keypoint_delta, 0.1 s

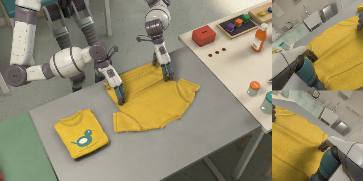R -119 1411 1113, 0 100 0, 51 0 -86, 115, tips 22 -7 152, 30 128 154, 6 129 155. L 129 1411 1263, 0 100 1, -51 -1 86, 111, tips 21 8 154, 30 -122 155, 6 -126 154. Base. Camera 1432, -1 78 62, 100 1 0

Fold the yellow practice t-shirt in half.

R495504508501498498497502506t500500500i500501500m500499500 L495503509502499497497501505t500500500i500500500m500501501 B500500500
